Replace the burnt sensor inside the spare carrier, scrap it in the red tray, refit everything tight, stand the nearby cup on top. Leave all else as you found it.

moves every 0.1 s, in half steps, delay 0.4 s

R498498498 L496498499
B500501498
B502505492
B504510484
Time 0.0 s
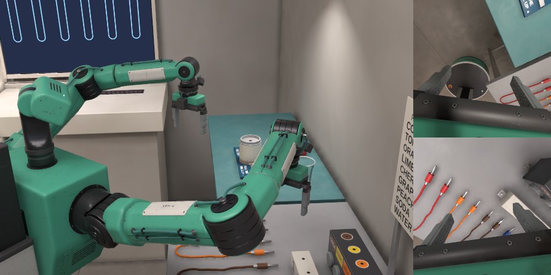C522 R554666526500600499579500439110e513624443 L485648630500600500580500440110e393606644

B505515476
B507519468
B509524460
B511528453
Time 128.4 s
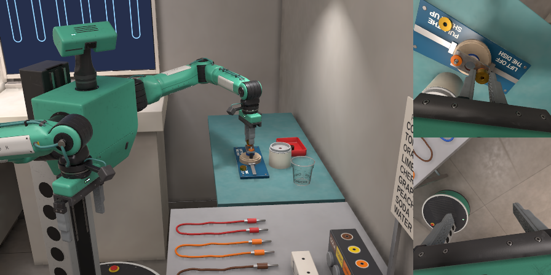C522 R432641469499600500462500408110e341599485 L542683679500600500471500596023e495627760

L498502500500566500500
L498500500500526500500
hold
hold
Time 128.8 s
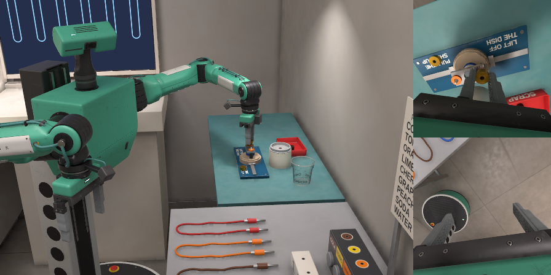C522 R432641469499600500462500408110e341600485 L542683679500600500549500587023e495627760

L498502500500454500510
L498502500500408500509e502494498
L498502500500386500500
L498496500500384500500
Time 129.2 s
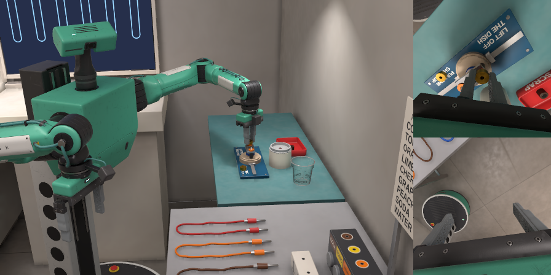C522 R432641469499600500462500408110e341600485 L542683679500600500572500569023e495627760

L498498502500384500500
L498498502500384500500e502494498
L498498502500384500500
L498498500500384500500
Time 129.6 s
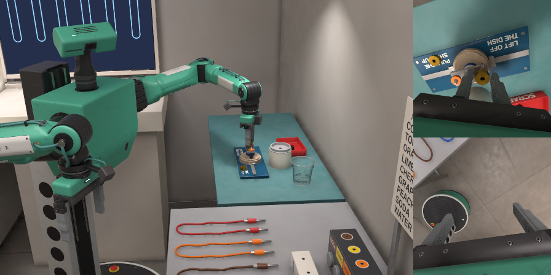C522 R432641469499600500462500408110e341600485 L542684679500600500528500596032e495627760

L498500500500384500500
L500498502500384500500
L498498502500384500500e502492498
L498498500500384500500
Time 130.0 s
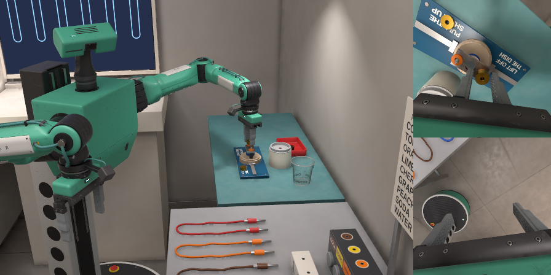C522 R432641469499600500462500408110e341600485 L542683679500600500448500585032e495626760

L498498500500386500500
L498500502500386500500
L498500502500386500500
L498498500498384500500e500494500
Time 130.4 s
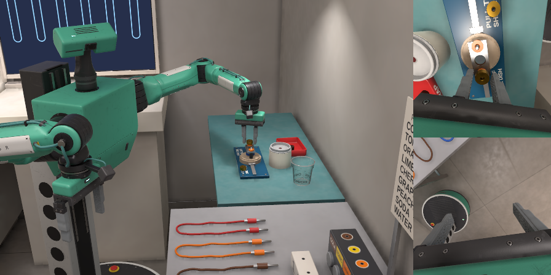C522 R432641469499600500462500408110e341600485 L542683679500600501402500518032e495627759

L498498500498384500500
L498498502500384500500
L498500502500384500500
L498498500500386500500e502496498
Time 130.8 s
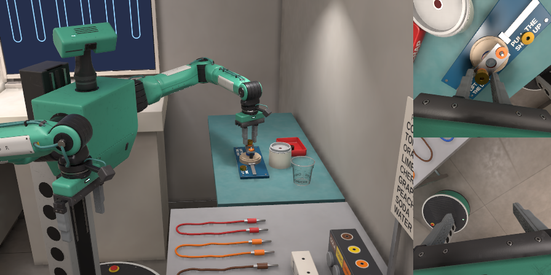C522 R432641469499600500462500408110e341600485 L542683679499600501420500439032e495627759

L498498500500386500500
L498498500500384500500
L498500502500384500500
L498500502500384498500e500496500
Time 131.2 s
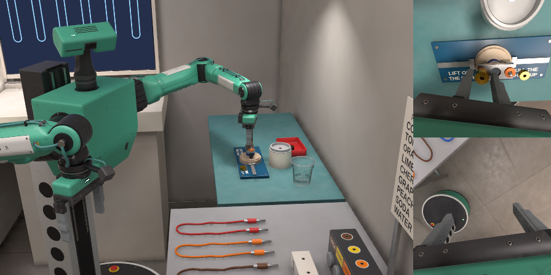C522 R432641469499600500462500408110e341600485 L542683679499600500492500400032e495626760

L498498502500386498500
L498498500498400500481
L500500500498478500500
L500498500500562500500
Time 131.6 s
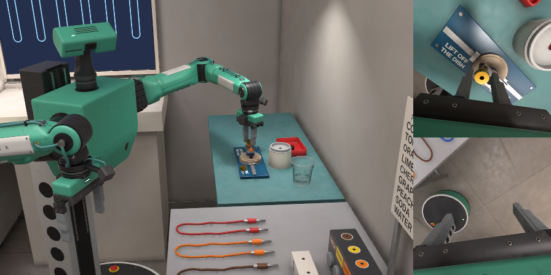C522 R432641469499600500462500408110e341600485 L542683679499600500569501427032e495626759

L498498502500606500500e502494498
L498498502500614500500
L498498502500616500500
L498500500500616500500
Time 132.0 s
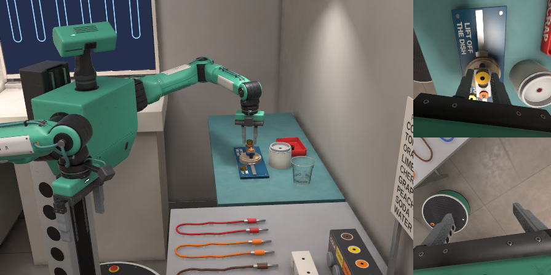C522 R432641469499600500462500408110e341600485 L542683679500600500597500476032e495626760

L498500500500616500500e503496495
L498500500500616498500
L498500500500614498500
L498500500500614500500
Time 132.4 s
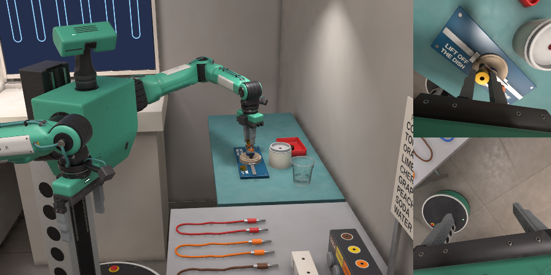C522 R432641469499600500462500408110e341600485 L542683679499600500551500414023e495626760

L498500500500616500500
L498500500500616500500e504500497
L498500500502616500500
L498500500500616498500
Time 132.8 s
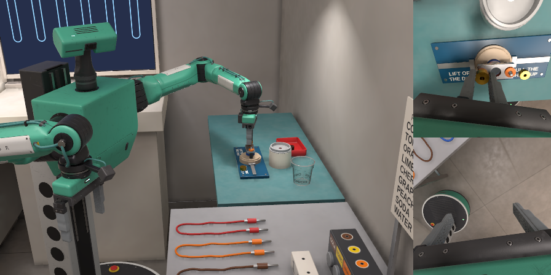C522 R432641469499600500462500408110e341600485 L542683679500600500471500404023e495626760

L498500500500616500500e502498498
L498500500500616500500
L498500500500614498500
L498500500500614498500
